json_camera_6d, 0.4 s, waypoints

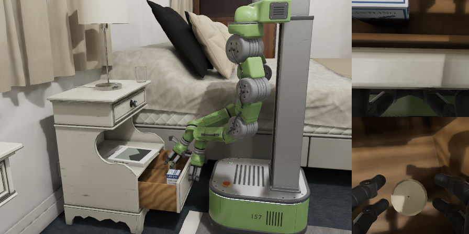R -26 260 1861, -48 77 42, 37 -25 89, 62, tips 18 -39 147, 18 39 147, -18 38 147, -18 -38 147. L 97 324 1705, -14 94 31, 24 -27 93, 8, tips 19 12 145, 18 -12 145, -18 -5 141, -18 5 141. Camera 968, -2 -96 -26
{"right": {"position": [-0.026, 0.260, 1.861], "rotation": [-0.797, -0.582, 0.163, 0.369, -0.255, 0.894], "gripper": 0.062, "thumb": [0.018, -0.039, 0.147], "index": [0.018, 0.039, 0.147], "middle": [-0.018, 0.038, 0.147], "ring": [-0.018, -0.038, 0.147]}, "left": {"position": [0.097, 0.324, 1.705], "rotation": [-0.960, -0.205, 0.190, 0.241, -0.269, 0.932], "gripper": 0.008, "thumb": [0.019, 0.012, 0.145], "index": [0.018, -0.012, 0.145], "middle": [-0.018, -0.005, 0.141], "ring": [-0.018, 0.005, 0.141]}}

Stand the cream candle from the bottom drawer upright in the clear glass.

{"right": {"position": [-0.035, 0.252, 1.862], "rotation": [-0.762, -0.632, 0.140, 0.374, -0.254, 0.892], "gripper": 0.062, "thumb": [0.018, -0.039, 0.147], "index": [0.018, 0.039, 0.147], "middle": [-0.018, 0.038, 0.147], "ring": [-0.018, -0.038, 0.147]}, "left": {"position": [0.102, 0.324, 1.704], "rotation": [-0.961, -0.199, 0.194, 0.243, -0.267, 0.932], "gripper": 0.000, "thumb": [0.018, -0.012, 0.132], "index": [0.022, 0.027, 0.117], "middle": [-0.018, 0.022, 0.123], "ring": [-0.018, -0.022, 0.123]}}
